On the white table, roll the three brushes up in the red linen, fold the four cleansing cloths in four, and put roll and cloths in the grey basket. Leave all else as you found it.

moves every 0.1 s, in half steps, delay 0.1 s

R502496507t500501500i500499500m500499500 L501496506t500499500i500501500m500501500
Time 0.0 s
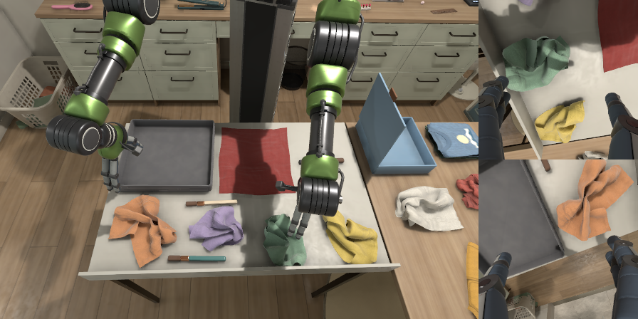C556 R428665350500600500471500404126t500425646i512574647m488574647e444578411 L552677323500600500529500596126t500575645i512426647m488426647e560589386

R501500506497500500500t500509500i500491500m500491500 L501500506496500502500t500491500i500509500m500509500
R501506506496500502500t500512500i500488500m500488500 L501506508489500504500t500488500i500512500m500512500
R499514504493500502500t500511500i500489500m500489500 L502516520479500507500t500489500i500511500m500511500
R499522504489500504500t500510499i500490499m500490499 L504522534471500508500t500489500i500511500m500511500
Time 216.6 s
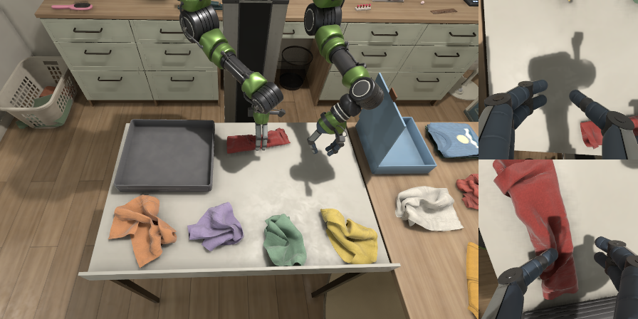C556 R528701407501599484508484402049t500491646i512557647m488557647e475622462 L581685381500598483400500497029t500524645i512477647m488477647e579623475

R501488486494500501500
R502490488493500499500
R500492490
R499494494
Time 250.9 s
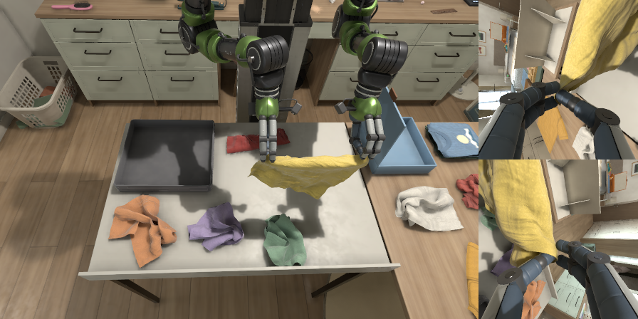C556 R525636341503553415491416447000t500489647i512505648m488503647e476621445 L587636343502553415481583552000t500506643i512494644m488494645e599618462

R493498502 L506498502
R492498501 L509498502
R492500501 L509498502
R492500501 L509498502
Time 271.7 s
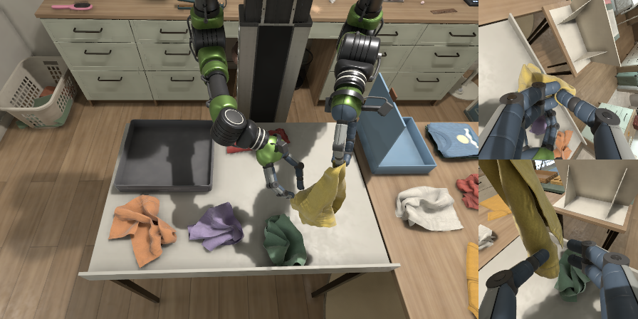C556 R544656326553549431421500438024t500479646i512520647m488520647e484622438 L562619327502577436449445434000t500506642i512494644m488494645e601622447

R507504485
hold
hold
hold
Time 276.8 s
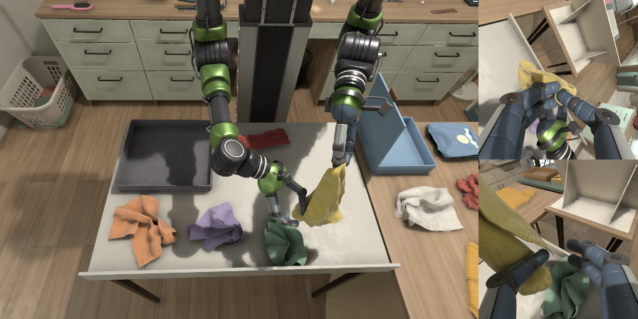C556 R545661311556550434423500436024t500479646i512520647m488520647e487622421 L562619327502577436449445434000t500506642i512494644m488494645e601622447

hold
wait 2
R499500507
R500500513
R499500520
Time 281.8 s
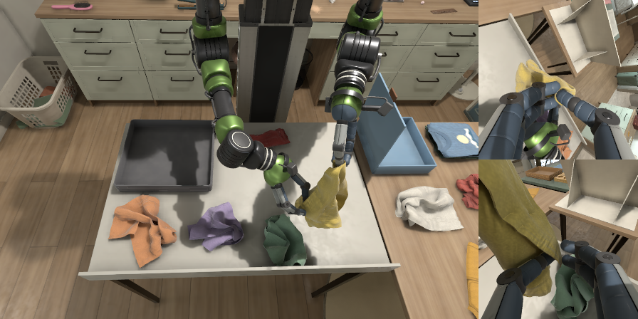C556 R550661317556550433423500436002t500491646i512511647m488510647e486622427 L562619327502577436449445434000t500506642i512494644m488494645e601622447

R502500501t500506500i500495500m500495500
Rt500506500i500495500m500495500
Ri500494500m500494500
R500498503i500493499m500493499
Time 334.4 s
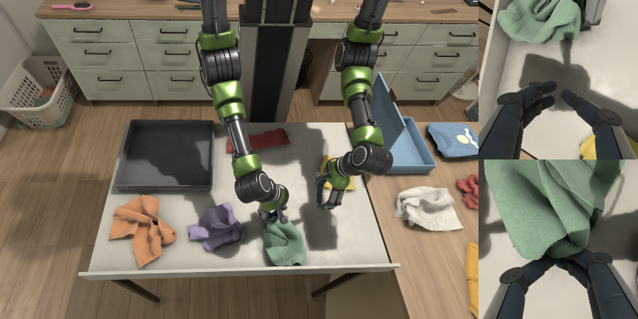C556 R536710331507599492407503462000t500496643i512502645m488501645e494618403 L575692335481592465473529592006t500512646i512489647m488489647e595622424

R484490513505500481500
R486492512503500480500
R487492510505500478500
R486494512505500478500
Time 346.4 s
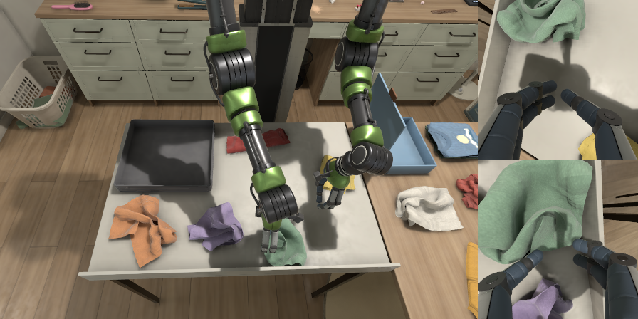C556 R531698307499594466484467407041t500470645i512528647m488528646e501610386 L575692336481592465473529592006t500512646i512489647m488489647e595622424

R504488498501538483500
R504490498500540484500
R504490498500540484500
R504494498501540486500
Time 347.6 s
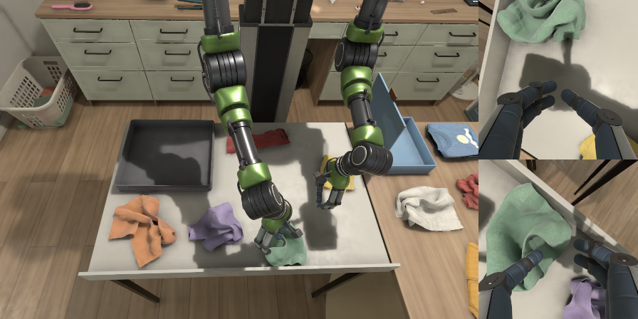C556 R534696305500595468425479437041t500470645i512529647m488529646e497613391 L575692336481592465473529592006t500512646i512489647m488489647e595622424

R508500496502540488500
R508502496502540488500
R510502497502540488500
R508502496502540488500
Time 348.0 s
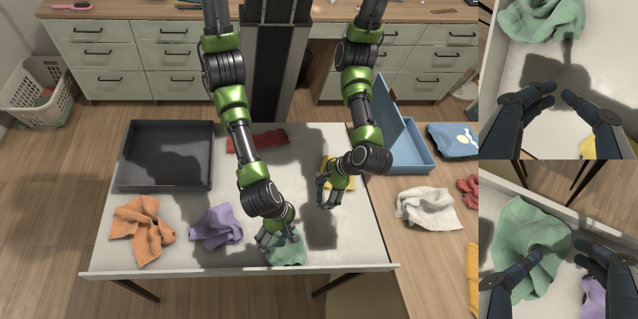C556 R535696304499595469410486458041t500470645i512529647m488529646e497614393 L575692336481592465473529592006t500512646i512489647m488489647e595622424

R508504496502540488500
R509506495503540490500
R511510493503540490500
R512516492503538492500
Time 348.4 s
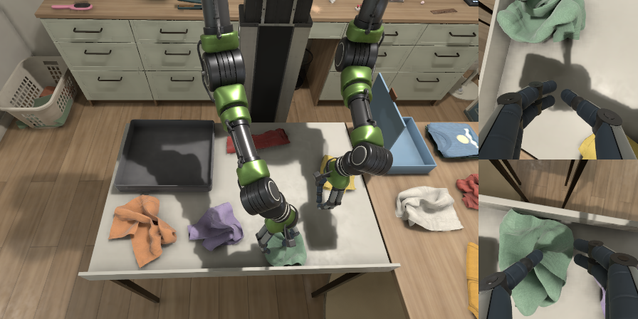C556 R536697303498596471403491477041t500470645i512529647m488529646e497614394 L575692336481592465473529592006t500512646i512489647m488489647e595622424

R509528492504532495500
R505538494504522498500
R502544497503512500500
R501542498
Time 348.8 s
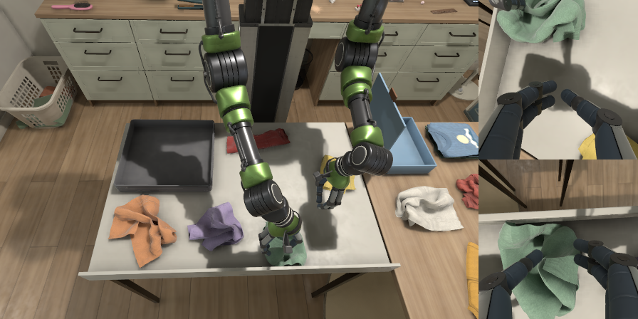C556 R538701302496596474400495495041t500470645i512529647m488529646e498613392 L575692336481592465473529592006t500512646i512489647m488489647e595622424

R500534500
R499524502
R499514502
hold
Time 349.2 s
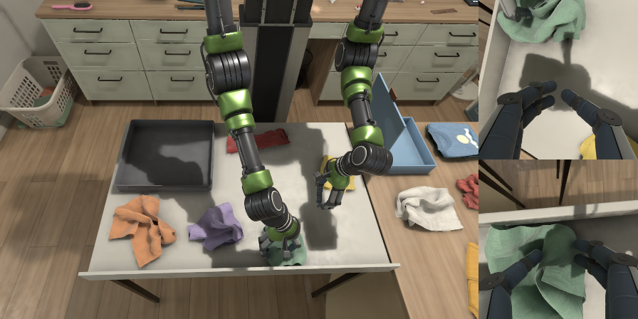C556 R538707301495597474400495497041t500470645i512529647m488529646e500610387 L575692335481592465473529592006t500512646i512489647m488489647e595622424

hold
hold
R500498503
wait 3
R500498503
hold
hold
R502500501
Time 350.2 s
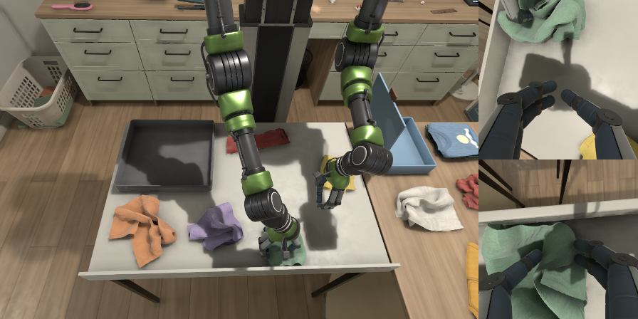C556 R538708301495597474400495497041t500470645i512529647m488529646e500610386 L575692336481592465473529592006t500512646i512489647m488489647e595622424

R501506498498500499500
R501508498
R500510500
R500508500
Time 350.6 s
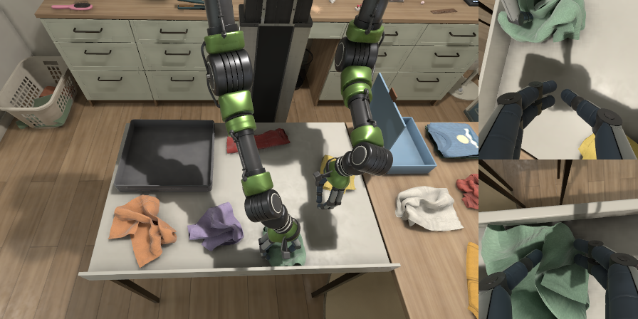C556 R539709301496596474400495497041t500470645i512529647m488529646e501609385 L575692336481592465473529592006t500512646i512489647m488489647e595622424

hold
hold
Rt500499501m500500501
hold
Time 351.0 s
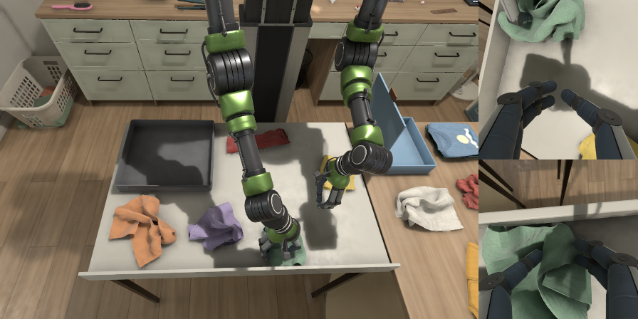C556 R539709300496596474400495497041t500471645i512529647m488529646e501608384 L575692336481592465473530592006t500512646i512489647m488489647e595622424

Rt500498501
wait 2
R498506503t500504501i500495500m500496501
Rt500505500
R498504503i500494500m500495500
Rt500506500i500494500m500495500
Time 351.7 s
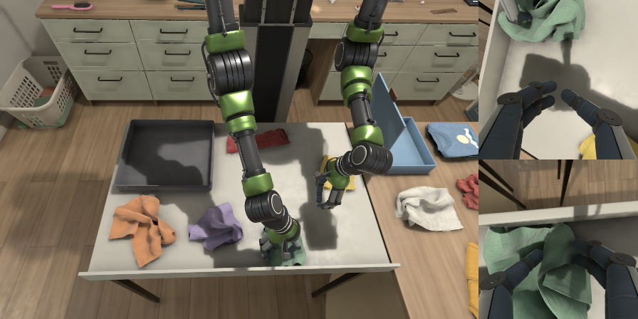C556 R539709300496596474400495497036t500474646i512525647m488528647e501608383 L575692336481592465473529592006t500512646i512489647m488489647e595622424

R498504506t500505500i500494500m500495500
R498504506t500505500i500494500m500495500
Rt500506500i500494500m500495500
Rt500505500i500494500
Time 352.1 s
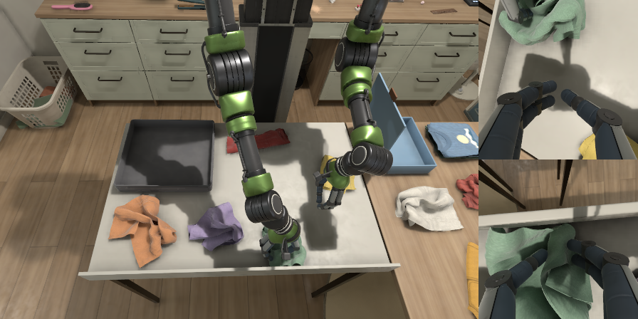C556 R539709300496596474400495497025t500479646i512519647m488525646e501608384 L575692336481592465473529592006t500512646i512489647m488489647e595622424

Rt500505500i500494500m500495500
Rt500506500i500494500
R499506504t500506500i500494500m500496501
Rt500506500i500494500m500496501
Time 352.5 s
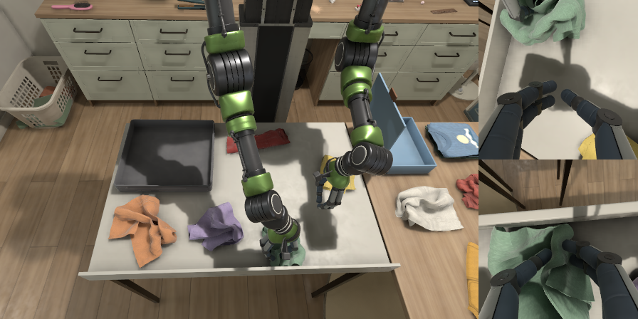C556 R539709300496596474400495497014t500485646i512512647m488522646e501608384 L575692336481592465473529592006t500512646i512489647m488489647e595622424

Rt500506500i500494500
R499504507t500506499i500493499m500501500
Rt500506499i500493499
Rt500506500i500493499
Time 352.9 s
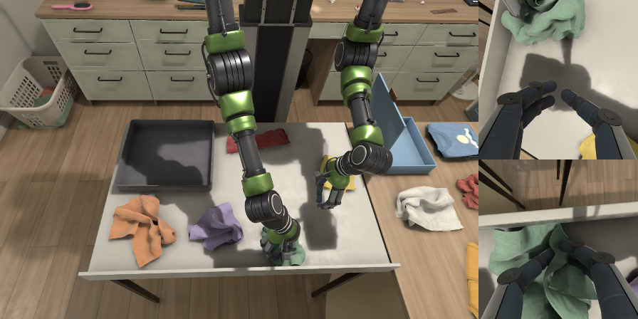C556 R539709300495596474400495497005t500491646i512506647m488521646e501608384 L574692336481592465473529592006t500512646i512489647m488489647e595622424

R499504504
Rt500503498i500495498m500499500
R496506505t500509495i500490495m500493499
Rt500515492i500485493m500488497
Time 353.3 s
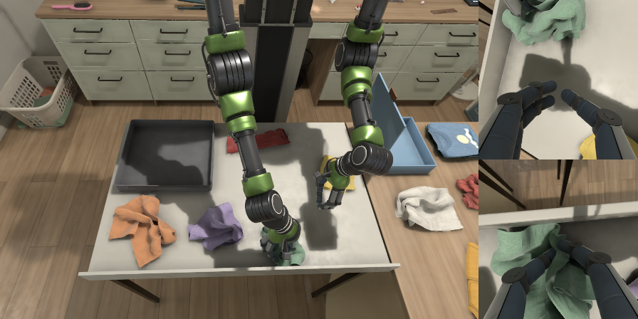C556 R539709300496596473400495497004t500493646i512506648m488522646e501608384 L575692336481592465473529592006t500512646i512489647m488489647e595622424

Rt500517492i500484493m500488497
hold
hold
hold
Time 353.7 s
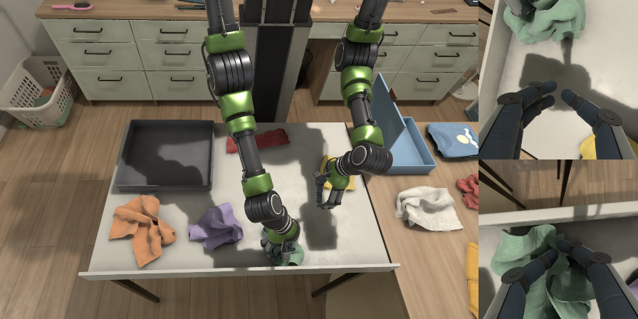C556 R539710300496596474400495497000t500495645i512506648m488514644e501608384 L575692336481592465473529592006t500512646i512489647m488489647e595622424

hold
R499504504
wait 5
R499506504
hold
R499504504
hold
hold
hold
hold
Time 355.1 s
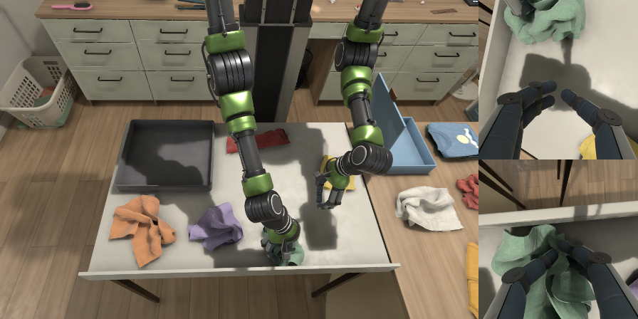C556 R539710300496596474400495497000t500495645i512506648m488514644e501608383 L575692336481592465473529592006t500512646i512489647m488489647e595622424

R498490506 L504498501500494503500
R497474508500500497500 L508496499503488505500
R497450510497500495500 L514494498505480509500
R497432510496500492500t500510495i500487494m500499500 L517492498507474511500
R499422514495500493500t500506497i500490496m500502501 L520492498507470513500
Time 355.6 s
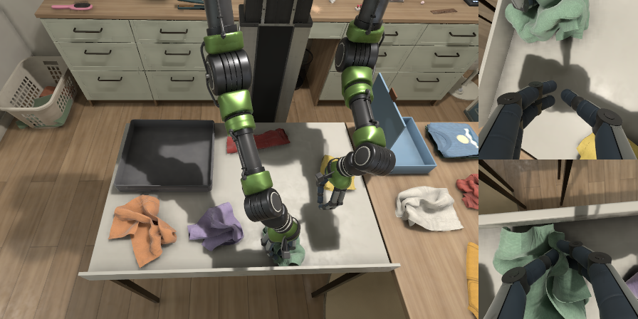C556 R539707301497596473400496497000t500495645i512506648m488513644e499611388 L576692335481592465468527591006t500512646i512489647m488489647e595622424

R498418516497500495500t500508496i500489495m500500501 L520492498509470515500
R498418519495500496500t500510496i500487495m500499500 L521492496509470515500
R498418519t500511495i500486494m500497499 L519494495510470516500
R498420519494500498500t500513493i500485493m500495498 L519494495510470516500
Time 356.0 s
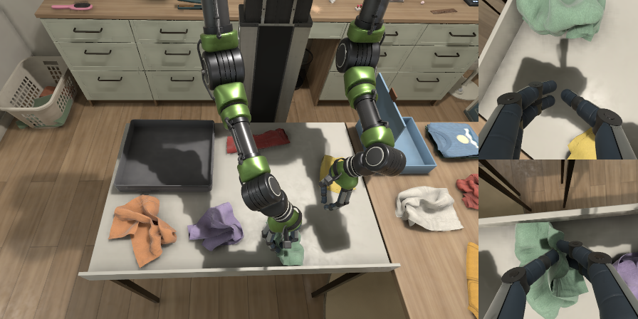C556 R539694303500596471400500497000t500495645i512506648m488515645e496616398 L579691335479592466451520585006t500512646i512489647m488489647e596622424

R499420520493500499500t500514493i500483493m500494498 L519494495510470516500
R499422524493500499500t500515492i500483492 L519492495512472517500
R499422527493500499500t500513493i500485493m500497499 L518492497512472517500
R499422530493500499500t500514493i500483493m500497499 L517492495513474518500
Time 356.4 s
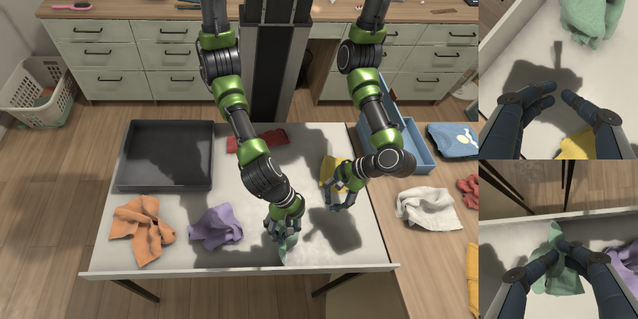C556 R538679306501594467400500497000t500496645i512506648m488512644e493619407 L582690333476592469435508575006t500512646i512489647m488489647e597622422

R499424533492500501500t500513493i500484493m500498499 L517494495513474518500
R500424536492500501500t500511495i500486494m500499500 L515494494513474518500
R499426537492500501500t500510495i500487494m500499500 L515494497515474520500
R498428542492500501500t500507497i500489496m500502501 L514494496515474520500
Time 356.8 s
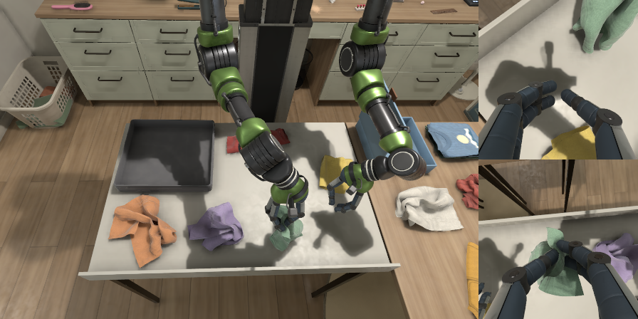C556 R538669310501593463400500497000t500495645i512506648m488512644e492620412 L585689332471592472425497566006t500512646i512489647m488489647e599621420

R498430544493500499500 L514494496518476519500
R500432548490500500500 L514494496516476518500
R500436551490500500500 L514494496518476519500
R499438556490500500500 L514496496518476519500
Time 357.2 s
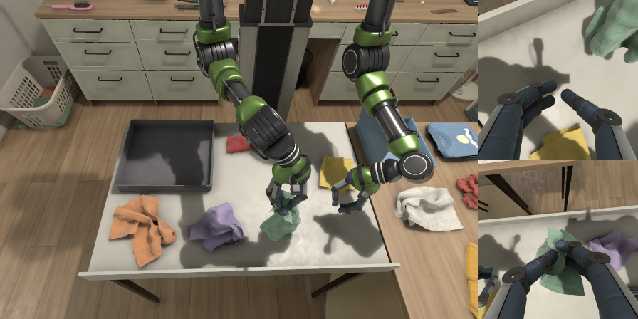C556 R538656318501591458400500497000t500495646i512505649m488515645e489622421 L587688331464590476417481553006t500512646i512489647m488489647e601621417

R500442558493500499500 L512496494518476519500
R499444563493500499500 L511496493516476518500
R499448566493500499500 L509496495516476518500
R498452570493500499500 L509498495518476519500
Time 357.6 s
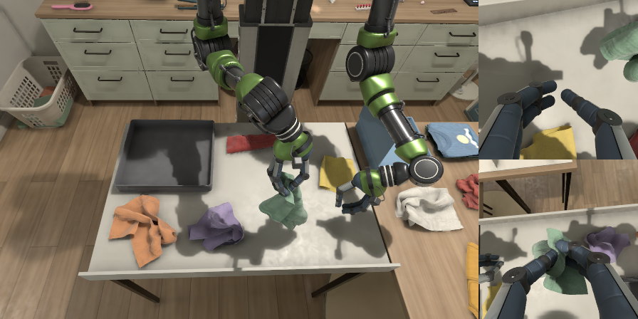C556 R538647326501589454400500497000t500495646i512505649m488515645e487622427 L589688330458589480414469540006t500512646i512489647m488489647e602620414

R497458572494500501500 L509498495518478519500
R496464569 L509498495518478516500
R497470564497500500500 L507500495517480514500
R499476553 L505500497514484511500
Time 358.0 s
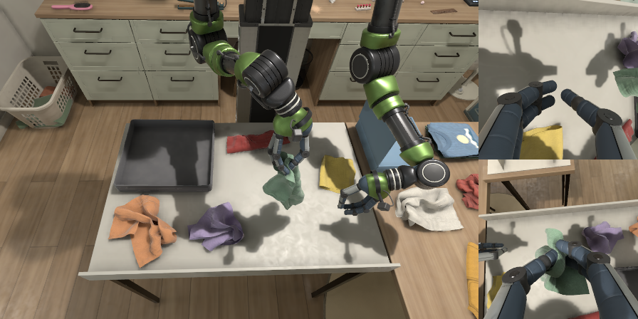C556 R538639338501587451400500497000t500495646i512505649m488515645e482622437 L591687329451585483414455523006t500512646i512489647m488489647e605619411

R499484540497500500500 L502498497509488507500
R499490524
L500498500503496502500
hold
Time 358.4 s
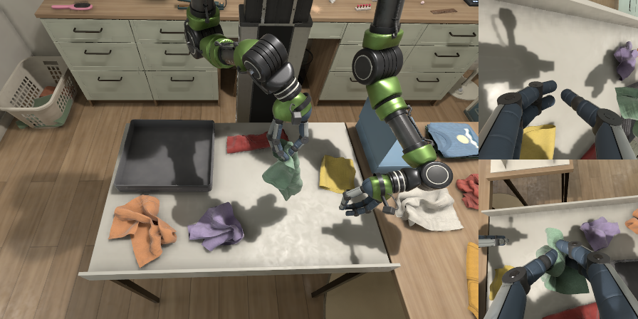C556 R538637344501587450400499497000t500495646i512505649m488515645e480622441 L591687329448584484415450515006t500512646i512489647m488489647e606619410

hold
hold
hold
hold
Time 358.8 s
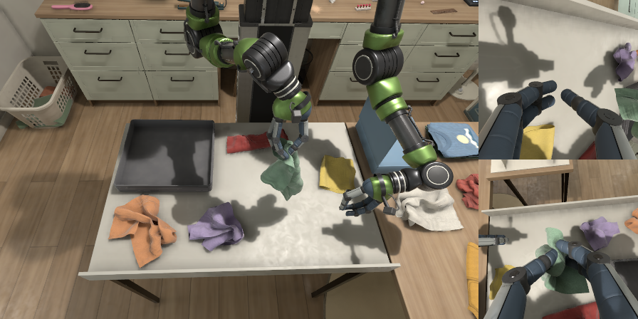C556 R538637344501587450400499497000t500495646i512505649m488515645e480622441 L591687328448584485415450514006t500512646i512489647m488489647e606618410

hold
hold
L499498504
hold
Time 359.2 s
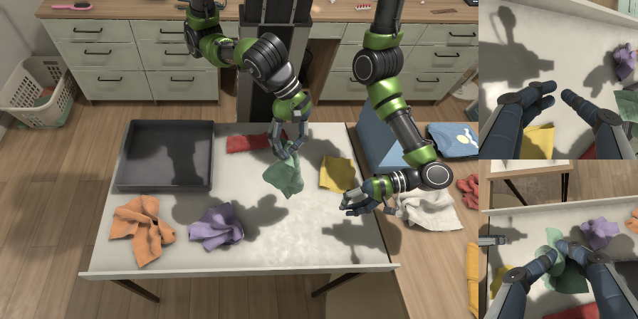C556 R538637344501587450400499497000t500495646i512505649m488515645e480622441 L591687328448584485415450514006t500512646i512489647m488489647e606618410

hold
hold
R488500506501504496500 L501498506498500499500
R477500510502510494500 L501498508
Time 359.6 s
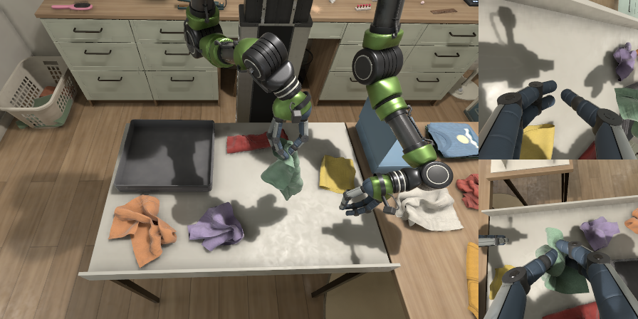C556 R538637344501587450400500497000t500495646i512505649m488515645e480622441 L591687329448584485415450514006t500512646i512489647m488489647e606619410

R462500516505516491500 L503496512498500496500
R453500521506520489500 L505494517498500493500
R446500523504522488500 L506492518498500493500
R441502522504524488500 L506494518498500493500
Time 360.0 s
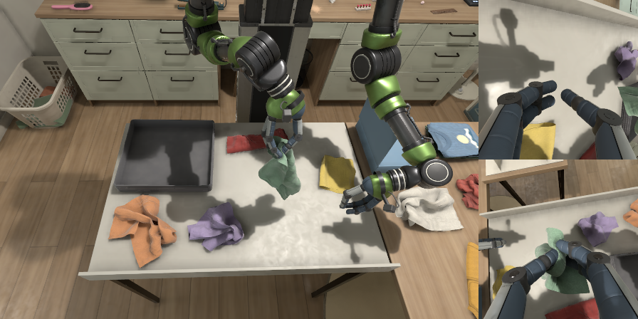C556 R533637346501588452400504504000t500495646i512505649m488515645e478621445 L592687330449585484414451515006t500512646i512489647m488489647e605619412

R441502522504524488500 L506494518499500494500
R441504522504524488500 L506494518498500493500
R443506524506524489500 L508494519498500493500
R444508525506524489500 L508494519498498493500
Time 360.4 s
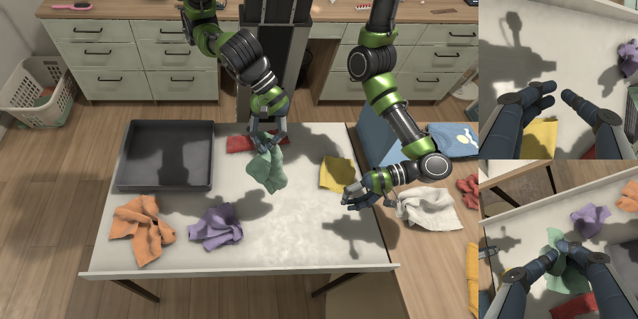C556 R524638349501589454402510517000t500495646i512506649m488515645e477619454 L593686333453586483412455515006t500512646i512489647m488489647e604620416

R446512523506522489500 L508494519498498493500
R446516523506522489500 L508494519498498493500
R450518521505520491500t500508496 L509494517499500494500
R454518520505520491500 L509494515499500494500
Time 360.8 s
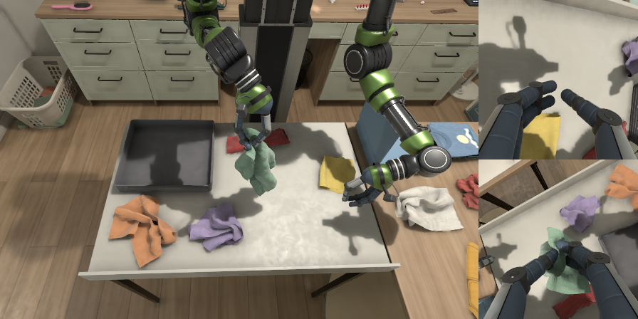C556 R514640354501591458407516532000t500495646i512506649m488515645e478616465 L595685336457588482410459515006t500512646i512489647m488489647e602621421

R465514515502516494500 L506496512
R473510512502512497500 L503498510500500497500
R484506508501506498500
hold
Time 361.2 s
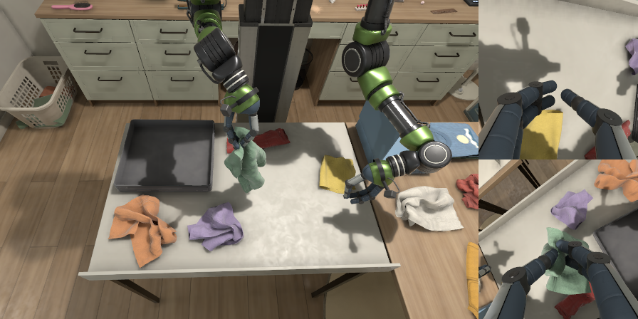C556 R508642356501591459410519540000t500495646i512506649m488515645e480615469 L596685337458589482409461515006t500512646i512489647m488489647e601621422

L500498503
hold
hold
hold
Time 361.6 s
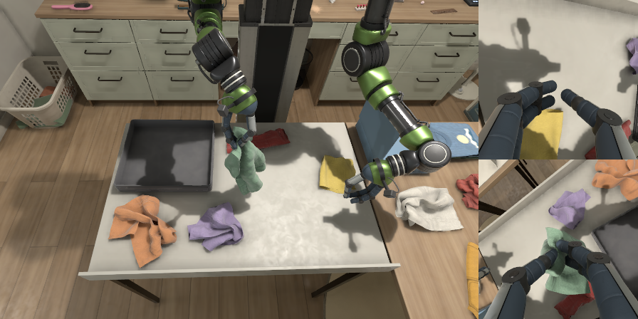C556 R507643356501591459411519541000t500495646i512506649m488515645e481615469 L596685338459589482409461515006t500512646i512489647m488489647e601621422

hold
hold
hold
hold
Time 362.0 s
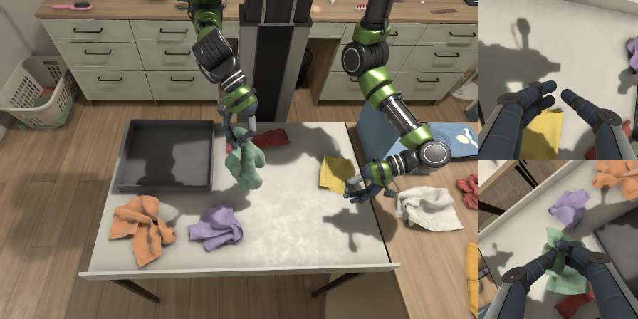C556 R507643356501591459411519541000t500495646i512506649m488515645e481615469 L596685338459589482409461515006t500512646i512489647m488489647e601621422

hold
hold
hold
R505508504
